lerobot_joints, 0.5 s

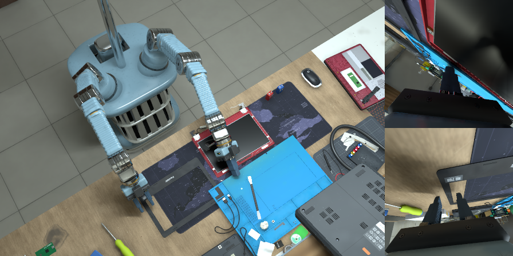R joints -6 40 -13 47 -8 52 -5, 766 -296 797, 64 0 -77, 0 100 0, 37. L joints -17 57 -3 39 -29 30 45, 855 73 788, 86 -12 -50, -13 89 -44, 0. Torso joints 250. Camera 1147 -345 2291, -34 23 -91, 56 83 1
{"right_j1.pos": -6.3, "right_j2.pos": 40.2, "right_j3.pos": -12.7, "right_j4.pos": 47.0, "right_j5.pos": -8.3, "right_j6.pos": 52.3, "right_j7.pos": -5.4, "right_grip.pos": 40, "left_j1.pos": -16.6, "left_j2.pos": 56.5, "left_j3.pos": -3.2, "left_j4.pos": 39.2, "left_j5.pos": -29.4, "left_j6.pos": 30.3, "left_j7.pos": 45.0, "left_grip.pos": 0, "t1.pos": 249.9}

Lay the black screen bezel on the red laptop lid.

{"right_j1.pos": -6.2, "right_j2.pos": 40.0, "right_j3.pos": -12.7, "right_j4.pos": 48.4, "right_j5.pos": -8.4, "right_j6.pos": 51.2, "right_j7.pos": -5.3, "right_grip.pos": 40, "left_j1.pos": -16.2, "left_j2.pos": 57.7, "left_j3.pos": -2.8, "left_j4.pos": 38.2, "left_j5.pos": -29.1, "left_j6.pos": 31.9, "left_j7.pos": 44.3, "left_grip.pos": 0, "t1.pos": 249.0}
